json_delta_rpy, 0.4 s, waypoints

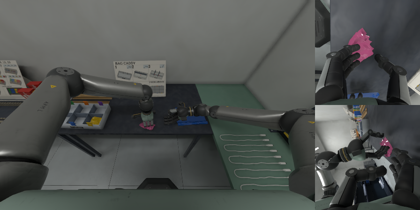R 530 -46 877, 0 98 -22, 0 -22 -98, 20, tips 0 27 111, 23 66 147, 0 65 146, -23 65 147. L 544 70 785, 18 4 -98, 96 21 18, 35, tips 0 27 145, 23 -27 147, 0 -26 147, -23 -26 147. Base. Head 0 49. Camera 133 -1 1429, 66 0 -75, 0 -100 0

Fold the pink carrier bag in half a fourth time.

{"right": {"position": {"x": 0.1, "y": -0.2, "z": -0.2}, "thumb": {"thumb_x": 0.0, "thumb_y": 0.1, "thumb_z": 0.0}, "index": {"index_x": 0.0, "index_y": 0.5, "index_z": -0.1}, "middle": {"middle_x": 0.0, "middle_y": -0.3, "middle_z": 0.0}, "ring": {"ring_x": 0.0, "ring_y": 0.8, "ring_z": -0.4}}, "left": {"position": {"x": -6.1, "y": -6.6, "z": -1.2}, "rotation": {"roll": 0.0, "pitch": 0.0, "yaw": -16.2}, "grip": 0.29, "thumb": {"thumb_x": 0.0, "thumb_y": -0.1, "thumb_z": -0.1}, "index": {"index_x": 0.0, "index_y": -1.6, "index_z": 0.5}, "middle": {"middle_x": 0.0, "middle_y": -1.2, "middle_z": -0.1}, "ring": {"ring_x": 0.0, "ring_y": 0.0, "ring_z": -0.3}}}
